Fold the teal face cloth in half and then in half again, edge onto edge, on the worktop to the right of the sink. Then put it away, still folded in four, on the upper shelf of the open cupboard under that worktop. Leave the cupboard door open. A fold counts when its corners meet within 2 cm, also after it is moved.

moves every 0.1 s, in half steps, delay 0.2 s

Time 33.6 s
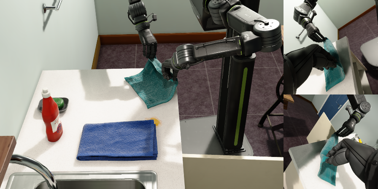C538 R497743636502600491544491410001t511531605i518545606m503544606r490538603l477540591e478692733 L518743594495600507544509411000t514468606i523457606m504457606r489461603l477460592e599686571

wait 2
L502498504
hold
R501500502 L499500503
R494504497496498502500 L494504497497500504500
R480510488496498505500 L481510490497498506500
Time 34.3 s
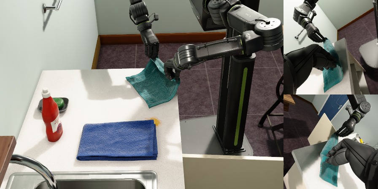C538 R499743637503600492544492410001t511531605i518545606m503544606r490538603l477540591e478692733 L520743595496600508544509411000t514468606i523457606m504457606r489461603l477460592e601685572

R458518473495498507500 L459518475493498508500
R437528459496498509500 L438528461493498508500
R424540448499500507500 L423540451493500504500
R421550447503500505500e521558434 L419550448493500499500
R429556452508500502500e527558428 L428556455493500495500
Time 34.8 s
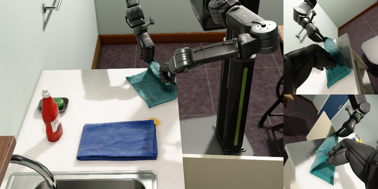C538 R491747631500600490545491411001t511531605i518545606m503544606r490538603l477540591e479698729 L511747589492600505544508411000t514468606i523457606m504457606r489461603l477460592e594688569

R439558463512500501500 L438558465492498493500
R454556475511500499500 L453554476493498490500
R468548483511500499500 L466546484494498489500
R478536489509502500500 L477536492495500491500
R485524494 L486524496
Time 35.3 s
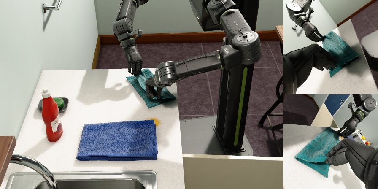C538 R479758623500600497545497411001t511531605i518545606m503544606r490538603l477540591e484707716 L499758582497600502545503411000t514468606i523457606m504457606r489461603l477460592e579694566

R493514499
R498506501502500499500 L497504499
hold
R501498502500500500500
hold
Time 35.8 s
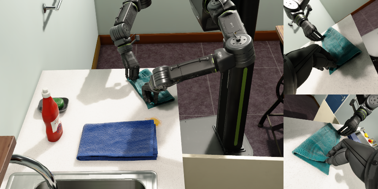C538 R477762622501600500545499411001t511531605i518545606m503544606r490538603l477540591e486709713 L497762581500600500545501411000t514468606i523458606m504457606r489461603l477460592e576696565

R502498504
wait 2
R500498504500502500500t503519493 L500498500499502498500i493511496
R497498506501504502500t502510496i500495498m500501498r499507501l498506502 L499498498t499486495i494504498m499500498r499494501l498495501
R496498509t501494499i500510500m500513499r499516501l497517502 L498498496499504498500t499505499i497491501m499487500r499485501l498482501
R496498509t501483499i500518500m500520499r499525500l499523501 L500498496t500519499i499481500m500481499r499475500l499477500
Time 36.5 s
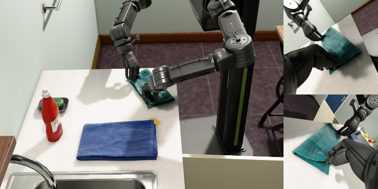C538 R477762622501600500545499411001t511531605i518545606m503544606r490538603l477540591e486709713 L497762581500600500545500410000t514467606i522457606m504457606r489461603l477460592e576696565

R499496510t501480500i499520499m501516500r500519500l502521499 L502496495t501522498i499479499r500481500
R499496510t500485500i499514499m500511500r501509499 L504494495i498484498m501488499r501491499
R499492512t500494500i500505499r501506499 L505490493t500507499i499494499r501494499l502494499
R498486513497500499500m500502500 L507484492501500502500m500497500
R497470515495500498500 L507472492504500503500
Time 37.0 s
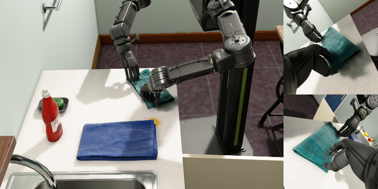C538 R476761624500600500543500410039t513513604i517566605m503565605r489562603l477567592e485708714 L497761579501600500543500410039t512486604i518434605m504436605r489438603l475436592e575697565

R494454519494500497500 L506458494506500503500
R494438531491502496500e480474543 L499454512l500499500
R490426544490502494500e476468556 L491458537
R489418563488504495500 L477472574
R486412578488504495500 L462486607497500499500
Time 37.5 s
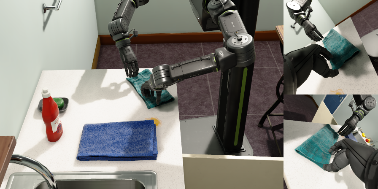C538 R474754627501600496543496410040t513513605i518566605m503566605r489566602l477567592e482705721 L498755578499600503543503410040t512487604i518434605m503434605r489434602l477433592e577695565

R484408588488506495500 L455496627
R484404593490506494500 L450500639495500498500
R485404594490506494500 L452500642495500498500
R487406594490506494500e493466597 L450500643495500498500
R486408592490506494500 L453500639495500498500e408526511
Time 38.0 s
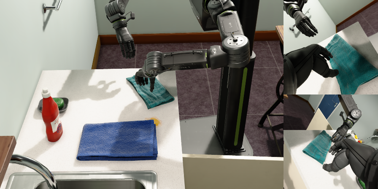C538 R472739640504599489540489409040t513513605i518566605m503566605r489566602l477567592e478700736 L491753596500600501543501410040t512487604i518434605m503434605r489434602l477432592e571697565

R486412587490506494500 L453500632e404520516
R487426573491506496500 L463500609497500499500
R491446555494504497500 L474500582497500499500
R498468533 L486498549
L494498526
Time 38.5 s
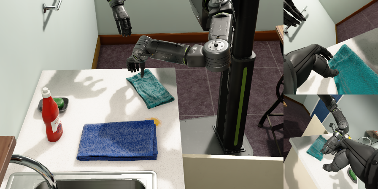C538 R469722656506598482535481408040t513513605i518566605m503566605r489566602l477567592e477694754 L482754622502600497543497410040t512487604i518434605m503434605r489434602l477432592e554702567

hold
R502496504
hold
hold
L501512506
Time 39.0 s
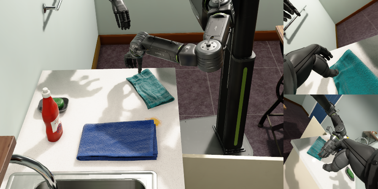C538 R468718660507598481534479408040t513513605i518566605m503566605r489566602l477567592e478693758 L479754628502600497543496410040t512487604i518434605m503434605r489434602l477432592e549703569

L502526508
L502542512497500499500
L500550513
L500550513
L500542509
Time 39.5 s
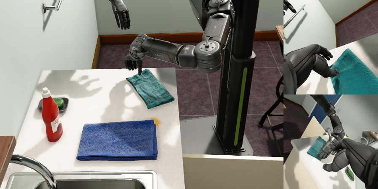C538 R468718660507598481534479408040t513513605i518566605m503566605r489566602l477567592e478693758 L479758629502600496543496410040t512487604i518434605m503434605r489434602l477432592e549704569

L503532505
L502520504
L502512504
hold
hold
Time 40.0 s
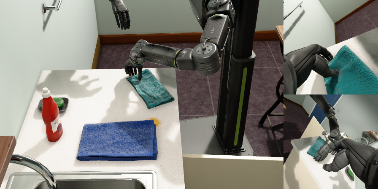C538 R468718660507598481534479408040t513513605i518566605m503566605r489566602l477567592e478693758 L479765630502600496543495410041t512487604i518434605m503434605r489434602l477432592e547707570

hold
R501500502 L504504498t501495500i500505500m500505500r500505500l500505500
hold
L506504494i500505500m500505500r500505500
L506504494500500500500t500496500i500505500m500505500r500505500l500505500
L506504494t500496500i500505500m500505500r500505500l500505500
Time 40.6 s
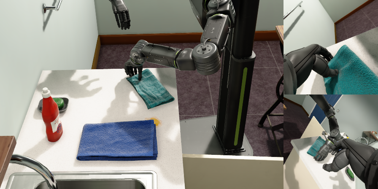C538 R468718660507598481534479408040t513513605i518566605m503566605r489566602l477567592e478693758 L479765630502600495543495410035t512486604i518438605m503438605r489438602l477437592e547707570

L506504494t500496501i500506500m500505500r500506500l500505500
L506504494i500506500m500505500r500506500l500505500
L506504494t501496501i500506500m500505500r500506500l500505500
L506504494t501495500i500506500m500506500r500506500l500505500
L506504494t501495500i500506500m500506500r500506500l500506500
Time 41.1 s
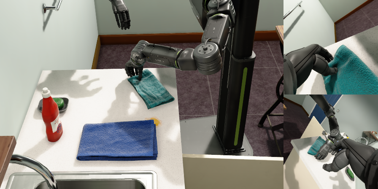C538 R468718660507598481534479408040t513513605i518566605m503566605r489566602l477567592e478693758 L480765628502600495543494410021t512480605i518447606m503446606r489447602l476445592e548707569

L506504494t501495500i500506500m500506500r500506500l500506500
L506504494t501495500i500507500m500506500r500506500l500506500
L506506494t500494500i500507499m500506499r500506500l501506500
L505506493t500494500i500508498m500506499r500506499l501506500
L505506493i500508498m500506500r500506499l501506500
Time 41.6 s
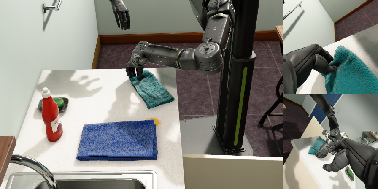C538 R468718660507598481534479408040t513513605i518566605m503566605r489566602l477567592e478693758 L481765627502600495543495410008t512475605i518454606m503454606r489456603l476453592e550706569

L505506493t501499500m500506500l500505500
Lt501495499i499504499m500502499
Lt501486496i499507497m500504497
Lt502479493i498510496m501505496
Lt502476492i498512495m501507496
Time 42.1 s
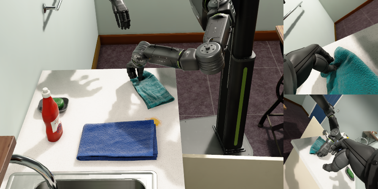C538 R468718660507598481534479408040t513513605i518566605m503566605r489566602l477567592e478693758 L481765626502600495543495410004t512474605i518457606m503457606r489461602l477460592e550706569

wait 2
L502506499
hold
Le504518503
Le507534505
Le511550508
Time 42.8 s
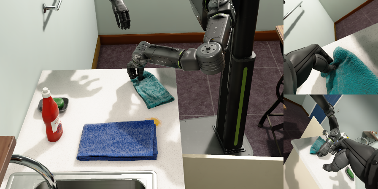C538 R468718660507598481534479408040t513513605i518566605m503566605r489566602l477567592e478693758 L481765626502600495543495410003t511473605i514457605m503457606r489461602l477460592e551706569

Le515560510
Le510564515
L501506502500500500500e512570518
Le512576523
Le512584530
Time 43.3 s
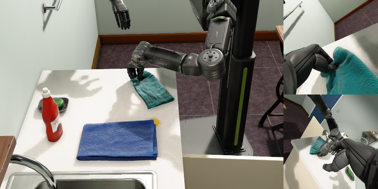C538 R468718660507598481534479408040t513513605i518566605m503566605r489566602l477567592e478693758 L481765626502600495543495410003t511473605i514457605m503457606r489461602l477460592e553716570

Le512592539
Le511600549
Le508594553
hold
hold
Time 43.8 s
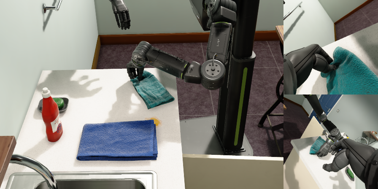C538 R468718660507598481534479408040t513513605i518566605m503566605r489566602l477567592e478693758 L481765626502600495543495410003t511473605i514458605m503457606r489461602l477460592e555733577

hold
hold
hold
L502504499
L504494498504500503500
L504478495506500503500e508476482
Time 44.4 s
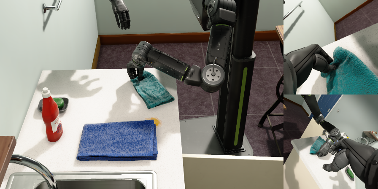C538 R468718660507598481534479408040t513513605i518566605m503566605r489566602l477567592e478693758 L481765626502600495543495410003t511473605i514457605m503457606r489461602l477460592e555737580

L509456491513500507500e516452466
L509436488517500507500e519432456
L510436490517500507500e519434460
L507448492515500506500e514448472
L505468497
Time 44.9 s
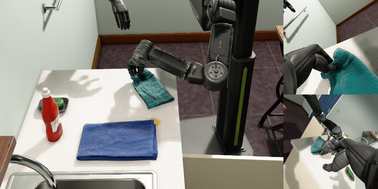C538 R468718660507598481534479408040t513513605i518566605m503566605r489566602l477567592e478693758 L482757624499600502543503410003t511473605i514457605m503457606r489461602l477460592e558728574

hold
L503492501
hold
hold
hold
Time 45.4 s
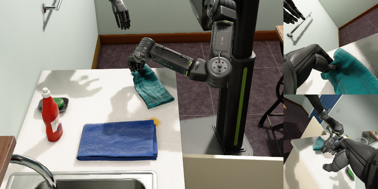C538 R468718660507598481534479408040t513513605i518566605m503566605r489566602l477567592e478693758 L482754623497600506543507410003t511472605i514457605m503457606r489461602l477460592e559724572

hold
hold
L501500502
hold
L501500502
L501500502
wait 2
L504494495505498504500
L509486488510498506500
L519474472522498511500
L526460456531498515500
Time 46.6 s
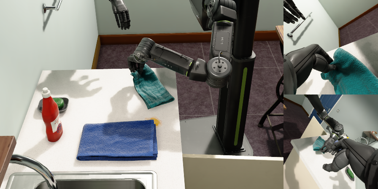C538 R468718660507598481534479408040t513513605i518566605m503566605r489566602l477567592e478693758 L482754623497600507543507410003t511472605i514457605m503457606r489461602l477460592e559724572

L531454444538498520500
L535452435542498523500
L539464424545498524500e580484497
L544480413545496524500
L550506400545496524500
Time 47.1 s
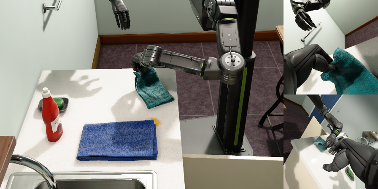C538 R468718660507598481534479408040t513513605i518566605m503566605r489566602l477567592e478693758 L487746614486595529542532415002t511472605i514457605m503457606r489462602l477460592e575715568

L556530390542494523500e558578539
L556552394538496520500e540560533
L553568405534496516500e521544525
L542570427526498513500e505532518
L532564446518498508500e495516507
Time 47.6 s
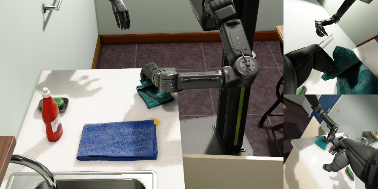C538 R468718660507598481534479408040t513513605i518566605m503566605r489566602l477567592e478693758 L495748598472581551538558428002t511472605i514457605m503457606r489462602l477460592e585725573

L520548466510500506500e492500498
L515532481e492492493
L509518491501500502500e494492494
Le496494497
hold
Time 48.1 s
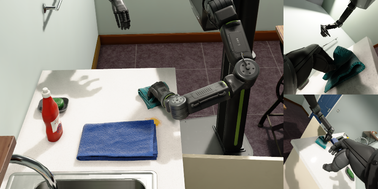C538 R468718660507598481534479408040t513513605i518566605m503566605r489566602l477567592e478693758 L500759587467572561534569437002t511472605i514457605m503457606r489462602l477460592e585728575

hold
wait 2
L504498500t503482493i502511496m500505497r500498501l499498500
L505496497t502495498i503499500m500494500r499491501l498491501e496490493
L504494495t502510500i503483501m500482500r500477501l498477501e499488494
L505492497t501515500i502478500m500478500r500479500l500476500e498488492
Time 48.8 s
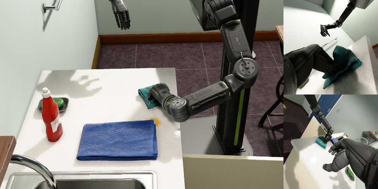C538 R468718660507598481534479408040t513513605i518566605m503566605r489566602l477567592e478693758 L501760586466572561534569436002t511472605i514457605m503457606r489461602l477460592e585728574

L505492497t501517499i502478498m500483499r500483499l502483499e497492495
L505490497t500509499i501489498m500492499r501491499l501493499
L509492491496498497500l501496499
L512492484490494494500l501498499
L516490475483492489500
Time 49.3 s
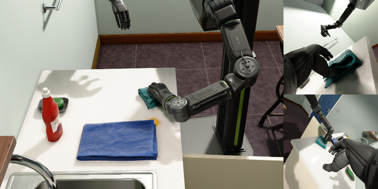C538 R468718660507598481534479408040t513513605i518566605m503566605r489566602l477567592e478693758 L501759585466572561534569436040t513487604i518434605m503435605r489436602l476434592e585726573

L520488466479490486500
L523488463476488486500
L523490463476488486500
L520492469480490488500e520472496
L514494476484492491500
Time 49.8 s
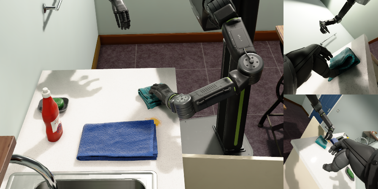C538 R468718660507598481534479408040t513513605i518566605m503566605r489566602l477567592e478693758 L504758579468580551542560432041t513488604i518434605m503434605r490434602l477433591e589721572

hold
hold
hold
hold
hold
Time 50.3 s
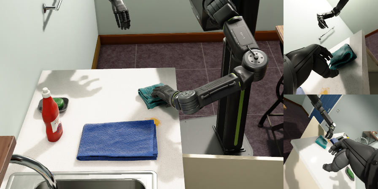C538 R468718660507598481534479408040t513513605i518566605m503566605r489566602l477567592e478693758 L506757574471586542549551429041t513488604i518434605m503434605r490434602l477433591e592717572

L499498503494498497500t500505500i500494500m500494500r500494500l500494500
L496498505488498491500t500511500i500489500m500489500r500488500l500489499
L489496506478496485500t500513500i500487500m500487500r500486500l500488498
L485496506471494480500
L481496506466492475500t500505500
L480498504463492474500
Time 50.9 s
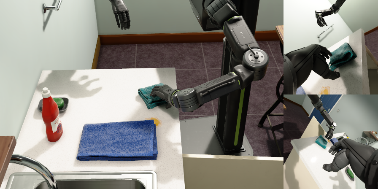C538 R468718660507598481534479408040t513513605i518566605m503566605r489566602l477567592e478693758 L505757574475590535552543426064t513498604i518422605m503423605r489422602l477421590e592715571

L481502503466492475500
L485506501470494478500
L490514499474496482500
L494522494479498486500
L501526493485498490500
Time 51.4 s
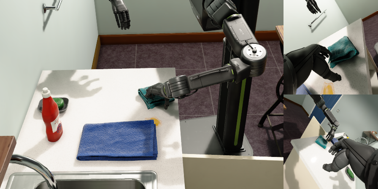C538 R468718660507598481534479408040t513513605i518566605m503566605r489566602l477567592e478693758 L502758574489598515560519423069t512502604i518420605m503420605r489419602l477419589e589709569

L501524493490500494500
L504518495494500497500
L504514498496500497500
L504508498
hold
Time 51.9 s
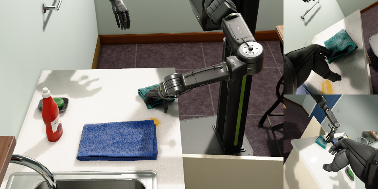C538 R468718660507598481534479408040t513513605i518566605m503566605r489566602l477567592e478693758 L502762572496600505562507422069t512502604i518420605m503420605r489419602l477419589e586706568

hold
Li499501501
hold
hold
L504492503
L505484504
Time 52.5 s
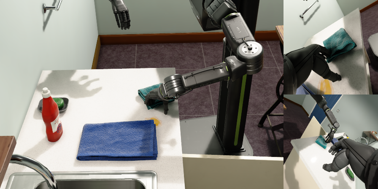C538 R468718660507598481534479408040t513513605i518566605m503566605r489566602l477567592e478693758 L502763571496600504562506422070t512502604i518419606m503419605r489419602l477419589e586706568

L510474510501500502500
L517466518504500503500i500501500
L522462529505500504500
L523464531507500505500
L519474526i500499500
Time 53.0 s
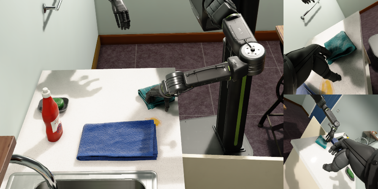C538 R468718660507598481534479408040t513513605i518566605m503566605r489566602l477567592e478693758 L504759573495600506562507422069t512502604i517420606m503420605r489419602l477419589e589709569

L513486516504500503500
hold
hold
hold
hold
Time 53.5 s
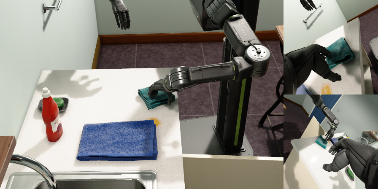C538 R468718660507598481534479408040t513513605i518566605m503566605r489566602l477567592e478693758 L506756576493599508562511422070t512502604i517419606m503420605r489419602l477419589e593712571

L504500512500494500500
L505504522500488500500
L508512536500478500500
L510516544500472500500e535532522
L510520540499474498500e530534522
L507524530496480497500e516528516
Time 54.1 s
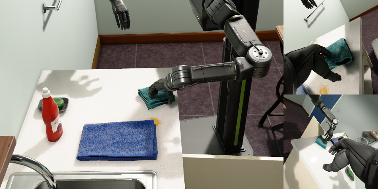C538 R468718660507598481534479408040t513513605i518566605m503566605r489566602l477567592e478693758 L507758579493599507567510427070t512502604i517419606m503420605r489419602l477419589e595713572

L508526519495488496500e510518510
L513526511494490494500e507512508
L524518507495488496500e521522518
L536510508498484496500e535536531
L546504509499480498500e548542542
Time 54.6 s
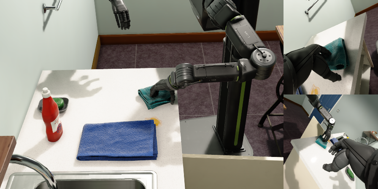C538 R468718660507598481534479408040t513513605i518566605m503566605r489566602l477567592e478693758 L509763584495600504576506436070t512502604i517419606m503420605r489419602l477419589e600719575

L550502509500478500500e553536547
L545504507504480507500
L537506505509484513500
L524510503515490524500i501501499
L516514500520496532500
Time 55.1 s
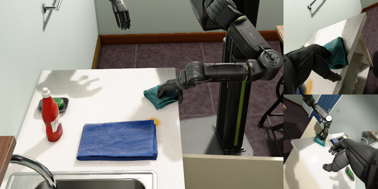C538 R468718660507598481534479408040t513513605i518566605m503566605r489566602l477567592e478693758 L516763585493600504584508446070t512502604i517419606m503419605r489419602l477419589e608725582

L510516501523498538500
L507518501524500539500i501501500m501500500
L505518502523500538500
L504514500521500534500i500502501
L503510501515500524500
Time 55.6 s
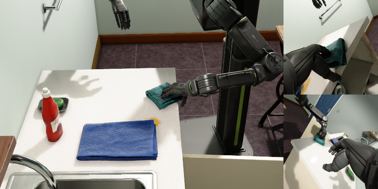C538 R468718660507598481534479408040t513513605i518566605m503566605r489566602l477567592e478693758 L518766585472594517581533451070t512502604i518419604m503419605r489419602l477419589e615734594

hold
hold
hold
Lm500501501
Lm499501501
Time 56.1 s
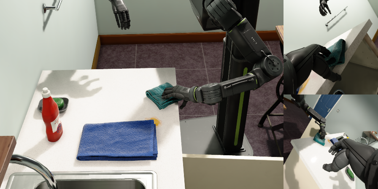C538 R468718660507598481534479408040t513513605i518566605m503566605r489566602l477567592e478693758 L518768585460588525575547454069t512502604i518420605m504419605r490419602l477419589e614741600

Lt500495500i499504500m499503500r500503500l500502501
L505500504502500504500t500493500i500506500m500504499r500505500l500504502
L506500503504500507500t500493500m500504499r500505500
L509500504506500511500t500494500i500506500m500505500r500505500l500504501
L512500505507500512500t500494500i500506500m500505500r500505500l500504501
L512502505507500512500t500494500i500506500m500505500r500505500l500506500
L510502506507500512500t500495500i500506500m500505500r500505500l500506500
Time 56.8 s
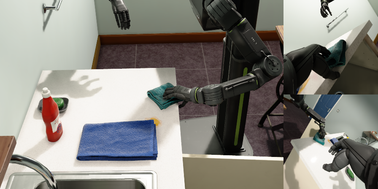C538 R468718660507598481534479408040t513513605i518566605m503566605r489566602l477567592e478693758 L519768586457586526574551455056t513494604i518425605m503424605r490424602l477425591e614742602

L509502504507500512500t500495500i500506500m500505500r500505500l500505500
L509500504507500512500i500506500m500505500r500505500l500505500
L512500505508500511500t500496500i500506500m500505500r500505500l500506500
L512500505508500511500m500505500r500505500l500505500
L512502505508500511500t500497500i500505500m500505500r500505500l500505500e504504512
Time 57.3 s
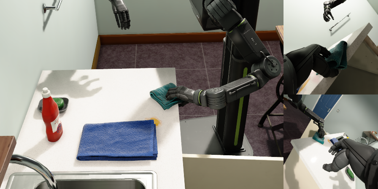C538 R468718660507598481534479408040t513513605i518566605m503566605r489566602l477567592e478693758 L520768586450581530569559458043t513486604i518431605m503431605r489431602l477433592e614746606

L510502506507500512500t500497500i500505500m500505500r500505500l500505500e507500505
L510502506506500511500t500497500i500505500r500505500l500505500e510494501
L510500506505500509500t500497500i500505500m500505500r500505500l500505500e510494501
L509500504505500509500t500497500i500505500r500505500l500505500e506496503
L509498504504500507500t500497500i500505500m500505500r500505500l500505500
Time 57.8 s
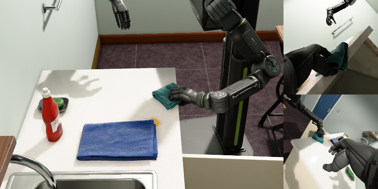C538 R468718660507598481534479408040t513513605i518566605m503566605r489566602l477567592e478693758 L522768587443575534564566461034t513482604i518436605m503436605r489437602l476441592e615747608

L509498504504500507500t500497500i500505500m500505500r500506500l500505500
L509498504506500506500t500497500i500506500m500505500r500506500l501505500
L509498504506500506500t500497500i500506500m500505500r500506500l501505500
L509498504t500496500i500507500m500505500r500506499l500505500
L509498504502500504500t500496500i500507499m500506500r500507499l500505500
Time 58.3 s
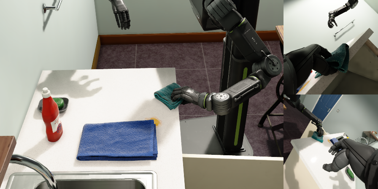C538 R468718660507598481534479408040t513513605i518566605m503566605r489566602l477567592e478693758 L523767588439571537560571464024t513478604i518441606m503441605r489443603l477449592e616747610

L507496505502500504500t500496500i500508499m500506499r500507499l500506500
L507496505t500496500i500508499m500506499l500506500
L507496505t500496500m501506499r501506500l500506500
Lt500496500i500507499m501505500r501506500l501505499
L506498503501500502500t500495500i500507499m500505500r501506499
